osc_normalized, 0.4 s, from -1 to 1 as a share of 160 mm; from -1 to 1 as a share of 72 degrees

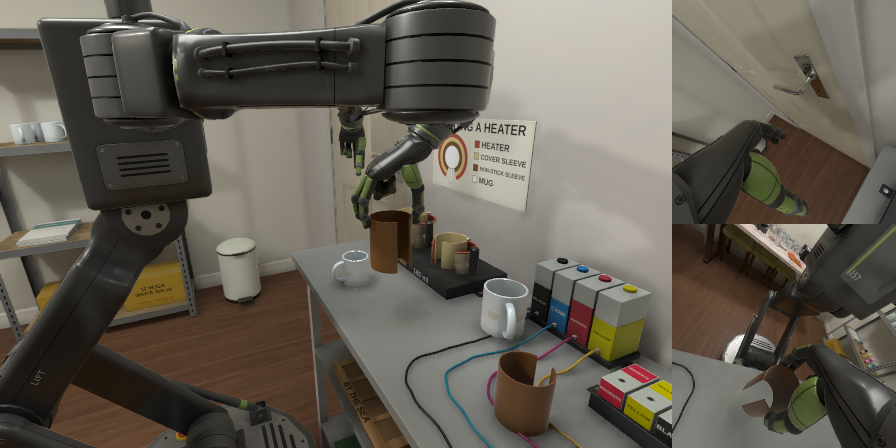R 379 -173 196, 1 0 -100, -94 33 -1, 68, tips 15 6 124, 24 88 125, 6 89 125, -10 41 58, -21 41 52. L 513 285 196, 0 1 -100, -41 -91 -1, 93, tips 15 7 124, 24 -101 125, 6 -101 125, -10 -40 66, -21 -39 59. Base. Camera 100 -707 394, 30 90 -32, 94 -33 -5

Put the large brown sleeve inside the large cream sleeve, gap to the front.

[0.339, 0.451, 0.132, -0.004, 0.003, -0.370, -0.10, 0.000, 0.000, 0.000, 0.000, 0.000, 0.000, 0.000, 0.000, 0.000, 0.000, 0.000, 0.000, 0.000, 0.000, 0.000, 0.000, 0.000, 0.000, 0.000, 0.000, 0.000, -0.95, 0.000, 0.000, 0.000, 0.000, 0.000, 0.000, 0.000, 0.000, 0.000, 0.000, 0.000, 0.000, 0.000, 0.000, 0.000, 0.000, 0.000, 0.000]
